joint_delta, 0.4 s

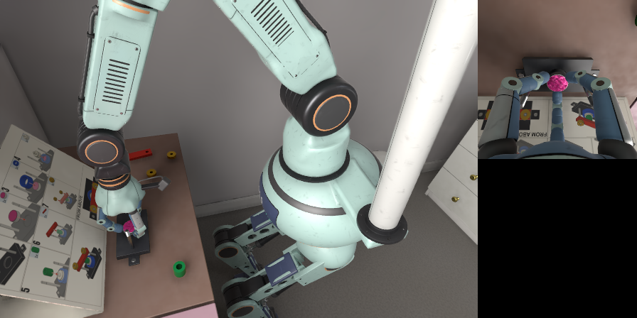R joints -6 25 122 -3 22 -56, 373 40 37, 0 0 -100, 43 90 0, 31, tips 0 -23 146, 20 12 146, -21 12 146. Torso joints 166. Base. Camera 247 471 610, -20 -72 -67, -97 22 5

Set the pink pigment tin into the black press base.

R501506501499491500485t500505498i493495497m509495497 B500500500
